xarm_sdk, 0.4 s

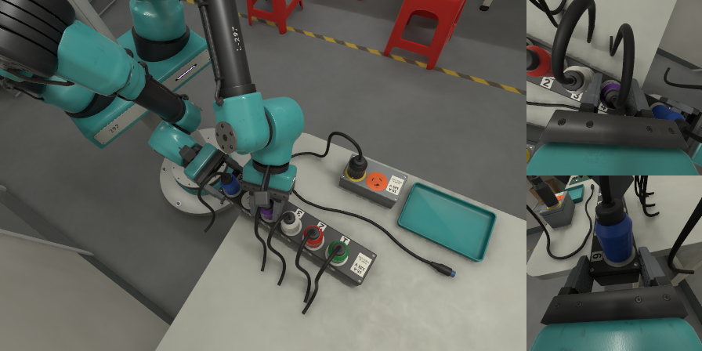R 582 -36 46, 95 19 -25, 20 -98 0, 70. L 713 -27 102, 28 -53 -80, -88 -47 0, 37. Camera 904 -97 671, -40 19 -90, 68 72 -15
right.set_servo_cartesian([582.3, -35.9, 46.4, 179.9, -75.8, 11.4])
right.set_gripper_position(633)
left.set_servo_cartesian([712.6, -26.7, 101.6, 179.9, -37.0, -61.7])
left.set_gripper_position(332)

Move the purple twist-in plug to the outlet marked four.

right.set_servo_cartesian([582.3, -36.0, 46.5, 179.5, -75.8, 11.8])
right.set_gripper_position(507)
left.set_servo_cartesian([711.1, -28.1, 98.6, 179.9, -37.1, -78.9])
left.set_gripper_position(243)
